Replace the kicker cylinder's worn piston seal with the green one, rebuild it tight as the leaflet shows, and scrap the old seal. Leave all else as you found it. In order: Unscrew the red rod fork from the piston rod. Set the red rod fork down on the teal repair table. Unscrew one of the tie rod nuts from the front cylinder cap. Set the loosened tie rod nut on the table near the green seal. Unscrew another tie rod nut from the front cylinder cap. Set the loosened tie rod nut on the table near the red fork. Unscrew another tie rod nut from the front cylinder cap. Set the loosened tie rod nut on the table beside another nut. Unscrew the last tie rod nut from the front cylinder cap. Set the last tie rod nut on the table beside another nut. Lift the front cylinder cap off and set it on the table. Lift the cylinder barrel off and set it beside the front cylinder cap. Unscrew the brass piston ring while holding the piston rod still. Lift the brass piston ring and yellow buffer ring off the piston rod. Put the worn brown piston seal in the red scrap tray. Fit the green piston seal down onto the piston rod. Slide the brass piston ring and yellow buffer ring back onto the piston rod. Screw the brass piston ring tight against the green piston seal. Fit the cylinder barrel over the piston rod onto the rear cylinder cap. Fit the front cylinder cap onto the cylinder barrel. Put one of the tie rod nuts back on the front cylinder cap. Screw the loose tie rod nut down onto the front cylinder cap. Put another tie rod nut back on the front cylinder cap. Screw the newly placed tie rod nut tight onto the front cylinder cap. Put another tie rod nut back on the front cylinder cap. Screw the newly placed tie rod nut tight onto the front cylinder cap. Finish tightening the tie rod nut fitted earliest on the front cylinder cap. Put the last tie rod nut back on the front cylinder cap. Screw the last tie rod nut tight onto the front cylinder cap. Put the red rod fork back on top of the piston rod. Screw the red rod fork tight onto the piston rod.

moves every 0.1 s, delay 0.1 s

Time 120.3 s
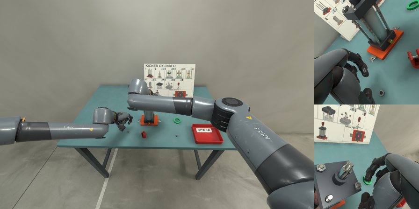C542 R497617372499600501581500559012t517527607i526566609m506544575r487540567e555564311 L453641359500600500464500407012t517474608i526434609m506456575r487460566e387549281 E500542

R482499508
R487499513 L499499499
R491500514
R503500513 L499500500
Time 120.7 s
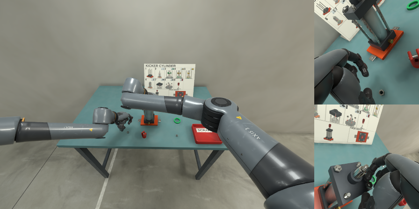C542 R491617376500600500581500559012t517527607i526566609m506544575r487540567e547564310 L453641359500600500464500407012t517474608i526434609m506456575r487460566e387549281 E500542

R514498511
R519498502 L501500500
R520499492e525500502
R516500486e524499501
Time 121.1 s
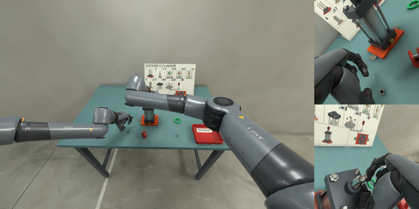C542 R497616377500600501580500559014t518524608i526566609m506544575r487540567e553563311 L453641359500600500464500407012t517474608i526434609m506456575r487460566e388549281 E500542

R512501486
R503502490
R495501495 L501500501
R494500497
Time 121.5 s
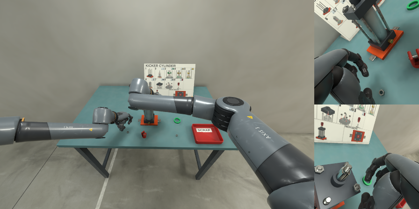C542 R499617373499600501581500559012t517527607i526566609m506544575r487540567e557564311 L453641359500600500464500407012t517474608i526434609m506456575r487460566e387549281 E500542

hold
R499499499
L500499499
hold
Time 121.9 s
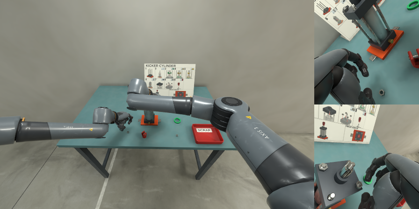C542 R498616373500600501581500559012t517527607i526566609m506544575r487540567e556564311 L453641359500600500464500407012t517474608i526434609m506456575r487460566e387549281 E500542

R500500500
R499500500
R496500497
R491501494
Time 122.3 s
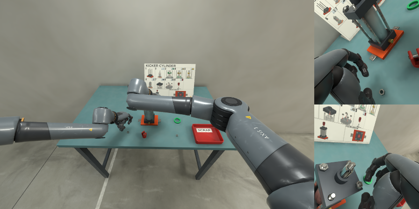C542 R498616372500600501581500559012t517527607i526566609m506544575r487540567e556564311 L453641359500600500464500407012t517474608i526434609m506456575r487460566e387549281 E500542

R487501500 L501500501
R485500509
R487499514 L500500500
R491500514
